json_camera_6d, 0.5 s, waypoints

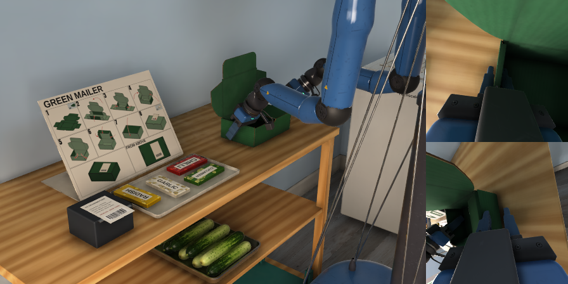R 251 -133 2027, -72 64 26, 53 28 80, 29. L 69 -26 1865, -46 66 59, 65 -20 74, 17. Base. Camera 731, 0 -92 -39
{"right": {"position": [0.251, -0.133, 2.027], "rotation": [-0.436, -0.716, 0.546, 0.534, 0.282, 0.797], "gripper": 0.029}, "left": {"position": [0.069, -0.026, 1.865], "rotation": [-0.606, -0.722, 0.334, 0.647, -0.202, 0.735], "gripper": 0.017}, "base": [0.000, 0.000, 0.000]}

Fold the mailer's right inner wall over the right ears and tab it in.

{"right": {"position": [0.246, -0.136, 2.026], "rotation": [-0.436, -0.714, 0.547, 0.535, 0.284, 0.796], "gripper": 0.036}, "left": {"position": [0.069, -0.018, 1.868], "rotation": [-0.591, -0.733, 0.337, 0.642, -0.174, 0.747], "gripper": 0.010}, "base": [0.000, 0.000, 0.000]}
